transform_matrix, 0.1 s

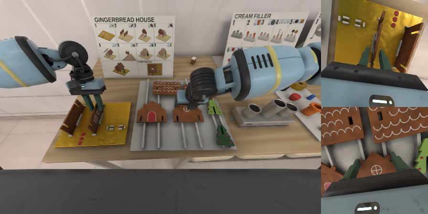R 500 -120 24, 35 1 -94, 2 -100 -1, 85. L 455 271 62, -34 -2 -94, -5 100 0, 28. Base. Head 0 54. Camera 191 0 431, 59 0 -81, 0 -100 0
right matrix: 0.937 0.016 0.350 0.500 0.012 -1.000 0.012 -0.120 0.350 -0.007 -0.937 0.024; gripper: 0.085
left matrix: -0.939 -0.045 -0.340 0.455 -0.042 0.999 -0.015 0.271 0.341 0.000 -0.940 0.062; gripper: 0.028
base: 0.000 0.000 0.000
head: -0.001 0.943

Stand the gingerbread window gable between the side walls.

right matrix: 0.937 0.016 0.349 0.500 0.012 -1.000 0.013 -0.120 0.349 -0.008 -0.937 0.032; gripper: 0.075
left matrix: -0.939 -0.045 -0.342 0.458 -0.042 0.999 -0.016 0.271 0.342 -0.001 -0.940 0.071
